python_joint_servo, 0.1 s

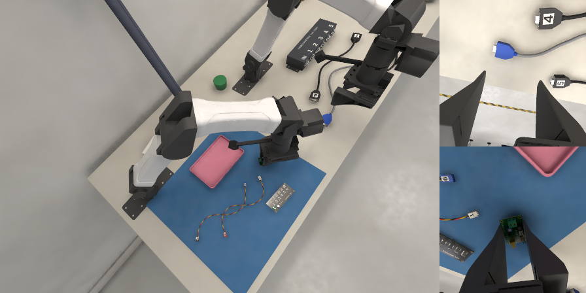R joints 51 42 69 69 91 2, 312 14 21, 1 -1 -100, -75 66 -1, 29. L joints -1 21 80 77 87 0, 392 294 117, 3 -6 -100, 0 100 -6, 75. Camera 453 -220 701, -38 25 -89, 76 63 -15
right.servo_j([0.896, 0.738, 1.203, 1.205, 1.583, 0.044])
right.gripper.move(0.029)
left.servo_j([-0.010, 0.370, 1.388, 1.349, 1.515, -0.007])
left.gripper.move(0.075)

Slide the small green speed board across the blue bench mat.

right.servo_j([0.896, 0.739, 1.226, 1.169, 1.583, 0.044])
right.gripper.move(0.025)
